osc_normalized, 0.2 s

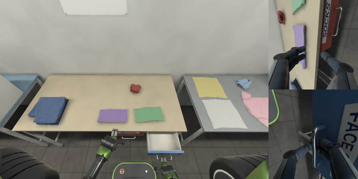R 224 -240 659, 67 -8 -74, 74 7 67, 0, tips 0 -2 141, 12 2 143, -12 2 143. L 372 150 846, 72 -1 -69, -69 6 -72, 40, tips 0 29 146, 12 -28 147, -12 -28 146. Base. Head 0 52. Camera 107 0 1762, 62 0 -78, 0 -100 0

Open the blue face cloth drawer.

[-0.029, 0.000, 0.000, 0.000, 0.019, 0.000, 1.00, 0.000, 0.000, 0.000, 0.000, 0.000, 0.000, 0.000, 0.000, 0.000, 0.000, 0.000, 0.000, 0.000, 0.000, 0.000, 0.37, 0.000, 0.000, 0.000, 0.000, 0.000, 0.000, 0.000, 0.000, 0.000, 0.000, 0.000, 0.000, 0.000, 0.000]
